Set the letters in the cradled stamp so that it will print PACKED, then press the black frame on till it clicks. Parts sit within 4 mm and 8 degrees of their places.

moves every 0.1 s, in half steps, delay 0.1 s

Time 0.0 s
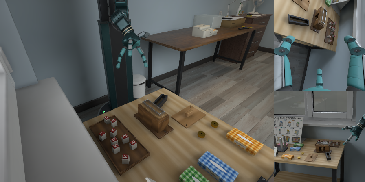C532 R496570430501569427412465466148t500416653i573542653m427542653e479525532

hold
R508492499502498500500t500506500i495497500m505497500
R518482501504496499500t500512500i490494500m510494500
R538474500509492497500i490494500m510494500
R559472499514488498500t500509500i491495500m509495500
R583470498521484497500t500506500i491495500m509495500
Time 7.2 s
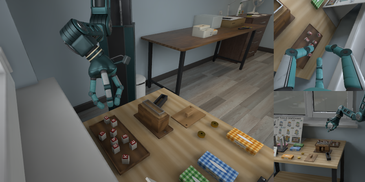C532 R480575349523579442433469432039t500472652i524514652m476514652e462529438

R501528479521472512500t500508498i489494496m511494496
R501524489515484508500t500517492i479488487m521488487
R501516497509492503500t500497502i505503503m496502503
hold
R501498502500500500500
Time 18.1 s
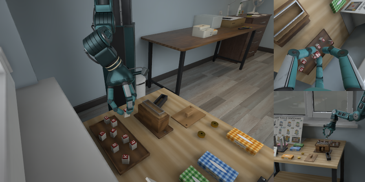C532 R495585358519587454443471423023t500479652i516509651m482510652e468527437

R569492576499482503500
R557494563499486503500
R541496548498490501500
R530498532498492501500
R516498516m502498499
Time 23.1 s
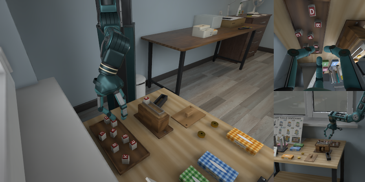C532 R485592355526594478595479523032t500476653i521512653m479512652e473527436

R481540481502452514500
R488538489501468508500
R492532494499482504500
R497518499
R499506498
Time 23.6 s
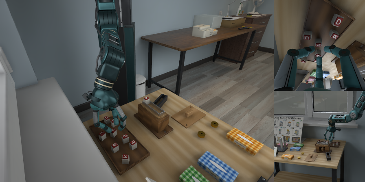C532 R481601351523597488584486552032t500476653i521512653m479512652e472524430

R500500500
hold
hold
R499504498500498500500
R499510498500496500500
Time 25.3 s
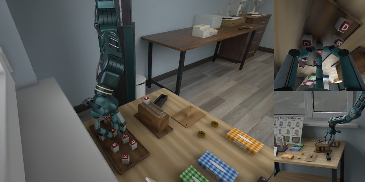C532 R481607351523597489583487555026t500479653i519511653m481511652e472523427

Rt500503498i496498497m502499498
Rt500505498i494497497m504498498
R502492499i495497498m503498499
R503474501i495497499
R511454507500504500500
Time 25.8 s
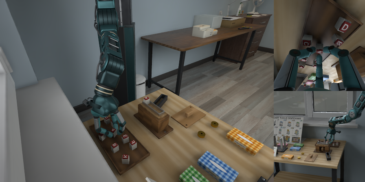C532 R481607351523597489583487554022t500480652i518510652m485508650e472523427

R525440519499510503500
R544432532499516503500
R562428543499522503500
R573430550497528503500
R581436553497530505500
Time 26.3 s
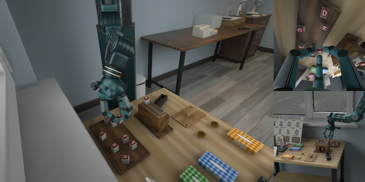C532 R489591357520597485588489546021t500481652i518510653m486508650e475527436

R581444555497530505500
R581454553497530503500
R575470549496528501500
R565486544498524501500
R549502532498518501500
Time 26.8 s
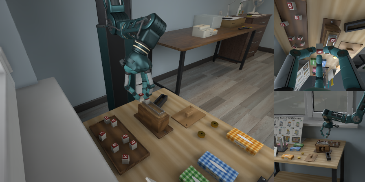C532 R509578370512597477597493521021t500481652i518510653m486508650e483527442

R530516520500510500500
R513520508500504500500
hold
hold
R500500500
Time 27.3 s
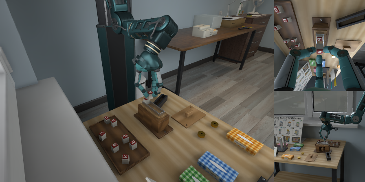C532 R516581375509596475599494512021t500481652i518510653m486508650e487526442

hold
R500502500498502501500
R500506500492506503500
R500512500491506505500
R501516502493504504500
R500518500
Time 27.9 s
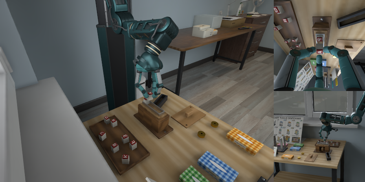C532 R516582375507595471599496510021t500481652i518510653m486508650e487527443

R500520500
R500518500
R500514500
R501508502
R503504501
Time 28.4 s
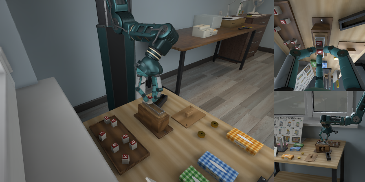C532 R516586375505595470600497509021t500481652i518510653m486508650e487527443

R502502499504500494500
R497504497510500486500
R492506496513500483500
R491510499510500486500
R494510500506500492500
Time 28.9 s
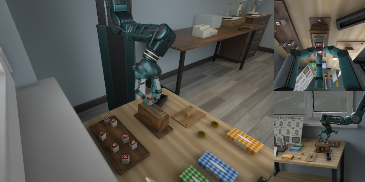C532 R516588374513596475599489509021t500481652i518510653m486508650e486527442

R496508501
R499506503
hold
hold
hold
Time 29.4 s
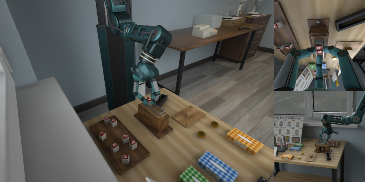C532 R516590375516596477599485508021t500481652i518510653m486508650e484527442

Rt500502500i497499499
Rt500499500i499500500
Ri501501500m499501500
Rt500498499i502501500m498501500
Rt500498500i502501500m497502500
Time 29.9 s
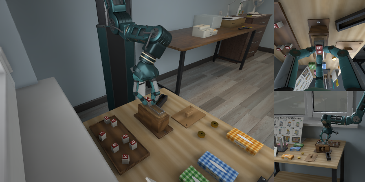C532 R516590375516596477599485508023t500479653i519511653m486508650e484527442

Rt500497500i503501500
Rm498501500
Ri501501500m497502501
Rm497502502
Rm497502502
hold
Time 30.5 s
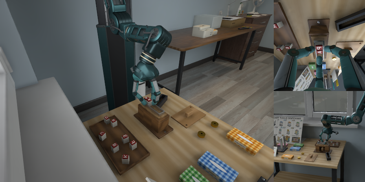C532 R515590375516596477599485508031t500476653i521512653m481511652e484527442

hold
R499480498i499500499m499501500
R494462496502498499500
R473456482503494503500
R447468467507488508500
R424486449508482512500
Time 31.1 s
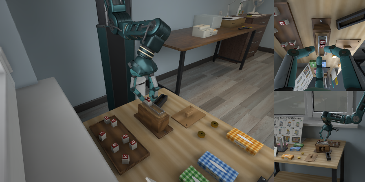C532 R512583372515597479599487511031t500476653i521512652m479512652e484527442

R408506440511476515500
R403520435511474515500
R403526437511476513500
R408528440511478513500
R416530443510478511500
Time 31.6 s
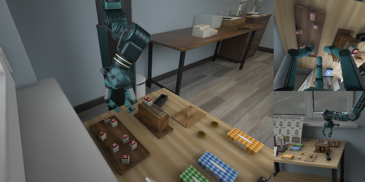C532 R488586358507599492595496530031t500476653i521512652m479512652e479524431

R429528452509480510500
R443526462507484508500
R459520471504490507500
R473516482503494503500
R486508490501496502500
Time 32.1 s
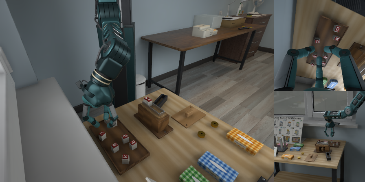C532 R473592348501600500590499543031t500476653i521512652m479512652e476517418

hold
hold
hold
R501506502e501508502
R500518500e500520500
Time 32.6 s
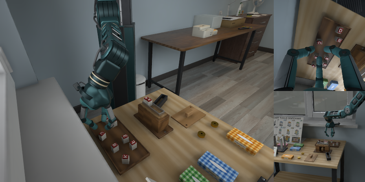C532 R471593347500600500590500544031t500476653i521512652m479512652e475515416

R500534500e500534500
R500540500e500542500
R500538500e500542500
R500522500e500526500
Re500510500
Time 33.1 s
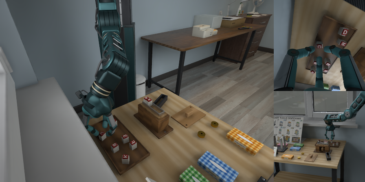C532 R471602347500600501590500544031t500476653i521512652m479512652e475523416

hold
hold
hold
R502502499
R502506499500502500500
R499512498
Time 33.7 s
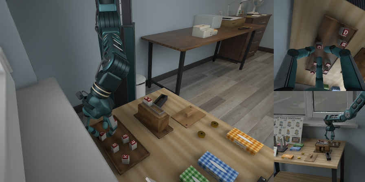C532 R472602347500600500590500544031t500476653i521512652m479512652e475524417

R499518498500502500500
R500522500
R501522502
R501518502
R500512500
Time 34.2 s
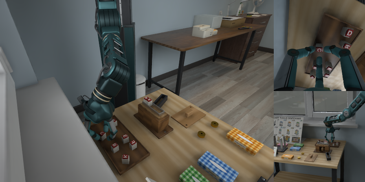C532 R472607347500600500590500543031t500476653i521512652m479512652e476522414

hold
R500500500
hold
hold
Rt500503500i498499500m502499500
Rt500505500i496498500m504498500
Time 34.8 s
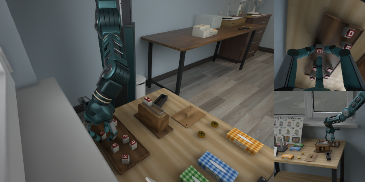C532 R472608347500600500590500543031t500476653i521512652m479512652e476521413

hold
Rt500502499i498499499m502499499
Rt500503498i497498498m503498498
hold
Rt500504499i496497499m503498499
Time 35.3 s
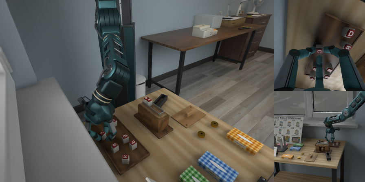C532 R472608347500600500590500543024t500480652i518511652m484509651e476521413

hold
hold
R500498500
R500490500e500490500
R500474500e500474500
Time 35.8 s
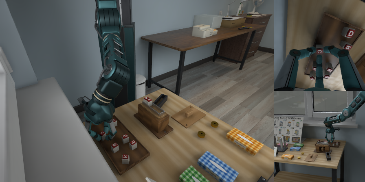C532 R472608347500600500590500543021t500480652i518511652m486508650e476521413

R500460500e499460498
R498458501e499456498
R499468503e499466498
hold
hold
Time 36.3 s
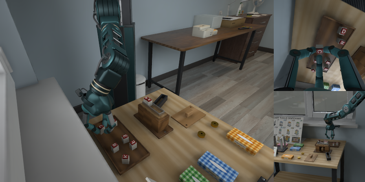C532 R471599347500600500590500543021t500480652i518511652m486508650e476513413

hold
hold
hold
R505490503491502497500
R513478508479504494500
R528466520468506492500
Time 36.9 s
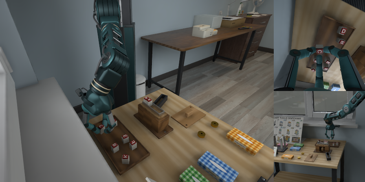C532 R472598347501600498591500543021t500480652i518510652m486508650e476514415

R545458529461508490500
R566452541458512487500
R581448549458516487500
R593450552462520487500i495498498
R602456553468520487500
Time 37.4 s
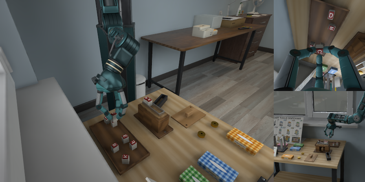C532 R485587354508593465594505533021t500480652i518510652m486508650e475529442

R606462553477520489500
R606468553491520490500
R597480544518518498500
R580492533544516506500
R556502517557512513500
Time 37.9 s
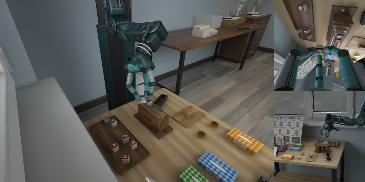C532 R511578367506588452599501516021t500480652i518510652m486508650e482529448

R536510507558508515500
R518514503549504513500
R507512502535502510500
R501506502518500504500
hold
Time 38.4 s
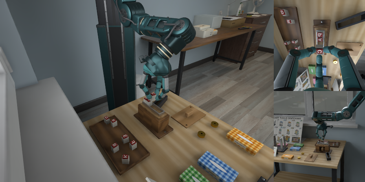C532 R519581371494600493599507510021t500480652i518510652m486508650e499515427

hold
R500500500
R500502500498502501500
R500506500495506504500
R500510500494508508500
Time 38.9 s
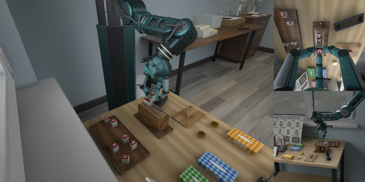C532 R519581371493600496599507510021t500480652i518510652m486508650e499514426

R500514500496506506500
R500518500
R500520500
R500518500
R500514500
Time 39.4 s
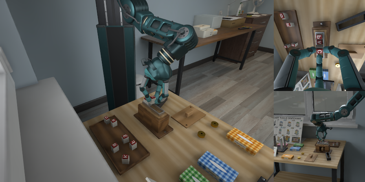C532 R519585371489599493599511506021t500480652i518510652m486508650e502512425

R500510500
R503506501
hold
R500502500506500492500
R494504496513500483500t500503499i494498498
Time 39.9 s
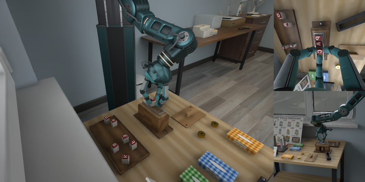C532 R519588371489599493599511506021t500480652i518510652m486508650e502512424

R492510496513500483500
R493512498508500487500
R494510502i495498498
R499506503
R499504503
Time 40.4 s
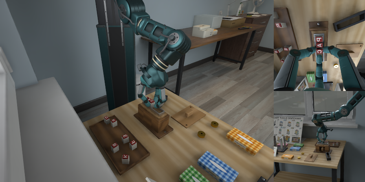C532 R518590371501600501600499507021t500480653i518510652m486508650e498513423

hold
hold
hold
Rt500502499i496499498
Rt500501500i499500500
Rt500499500i501500500
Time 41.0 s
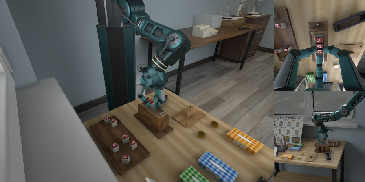C532 R518590371501600501600499507021t500480653i518510652m486508650e498513423

Rt500498500i501501500m499501500
Rt500498500i502501500m498501500
Rt500497500i502501500m497502500
hold
Rm497502501
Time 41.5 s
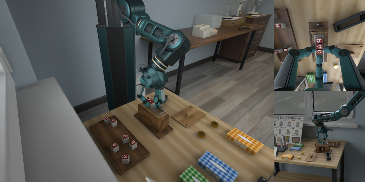C532 R518590371501600501600499507026t500478653i520512653m485509650e498513423

Rm496502502
hold
hold
R500480500496500499500
R499462498488506496500m499501500
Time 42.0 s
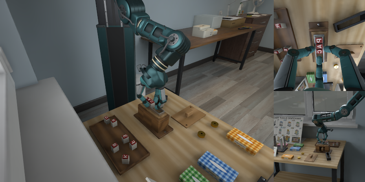C532 R518590371501600501600499507030t500476653i521512653m481511652e498513423

R494460496470522487500
R488468489455540477500
R482472483449560466500
R479474475452572457500
R477480470464578449500
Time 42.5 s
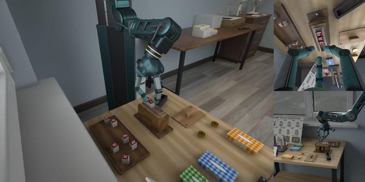C532 R517582368511595471597483483031t500476653i521512653m480512652e489524435

R478482465473580444500
R477484463484580440500
R477484463491578435500
R477484461499576433500
R475486462507574432500
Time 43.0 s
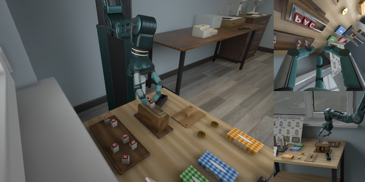C532 R511576359521576439546437437031t500476653i521512653m479512652e478528442

R476486459515572432500
R476486459522572434500
R478486459527572434500
R478488459530574437500
R478488459533574441500
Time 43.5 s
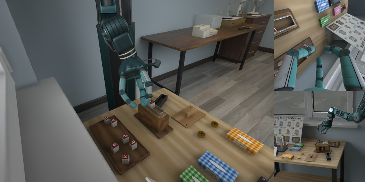C532 R505573348522572434460445426031t500476653i521512653m479512652e472527437

R478486459536576444500
R478486459540578449500
R479488461544578454500
R481490460546580460500
R481490460548582467500
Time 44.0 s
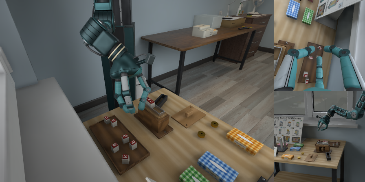C532 R499570338517583447406498467031t500476653i521512653m479512652e468524428

R481490460551582477500
R481490462552580485500
R487490466549570494500
R492494475545556502500
R494496483538538506500
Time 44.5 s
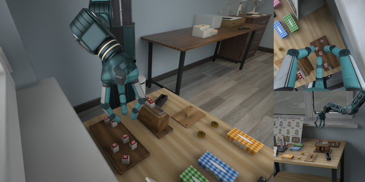C532 R494568329507598479409515540031t500476653i521512653m479512652e469514414

R497498491530522509500
R497498497517510507500
R500498500
hold
R500498500
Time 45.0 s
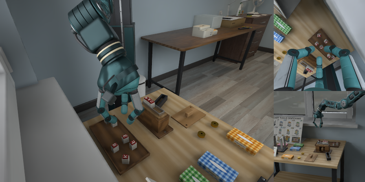C532 R493567327500600501419500558031t500476653i521512653m479512652e472503402

hold
R500508500e500508500
R500520500e500520500
R500534500e500534500
R500546500e499540498
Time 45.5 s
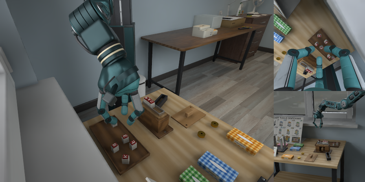C532 R493569327500600500419500558031t500476653i521512653m479512652e472505403

R500554500e499540498
R500548500e499540498
R500542500e499540498
R500538500e500540500
R500540500e499540498
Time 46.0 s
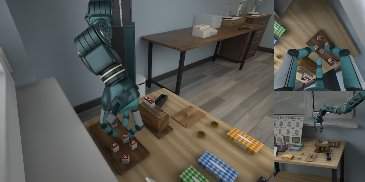C532 R493581327500600500419500558031t500476653i521512653m479512652e472515402

R500540500e499542498
R500542500e499542498
R500540500e500542500
R500538500e500542500
R500540500e500542500
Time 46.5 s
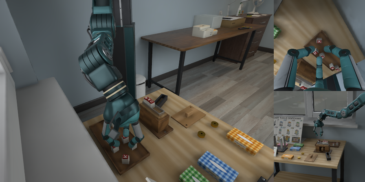C532 R493592327500600500419500558031t500476653i521512653m479512652e472525402

R500540500e500542500
R500538500e500542500
R500528500e500542500
R500518500e500530500
hold
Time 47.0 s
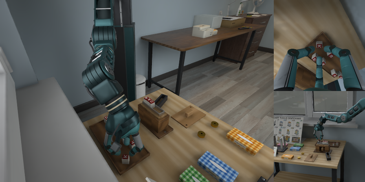C532 R493601327500600500419500558031t500476653i521512653m479512652e472536402

R500500500
hold
hold
hold
R500506500500498500500
R500512500500496500500
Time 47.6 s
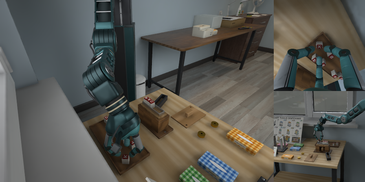C532 R493602327500600500419500558031t500476653i521512653m479512652e472538403

R500518500
R500522500500498500500
R500522500
R500520500
hold
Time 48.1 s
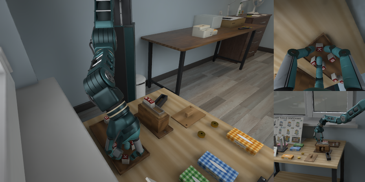C532 R493606327500600500417500556031t500476653i521512653m479512652e472536401

hold
R500500500
hold
Rt500504500i497498500m502499500
Rt500505500i495497500m504498500
hold
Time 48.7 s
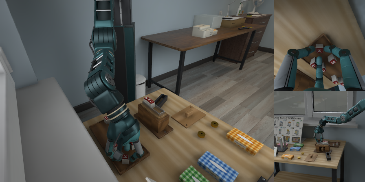C532 R493608327500600500417500556031t500477653i521512653m480512652e472536401

Rt500503499i496498499m503498499
Rt500503498i496498497m503498498
Rt500505498i494497497m504498498
Rm503498499
hold
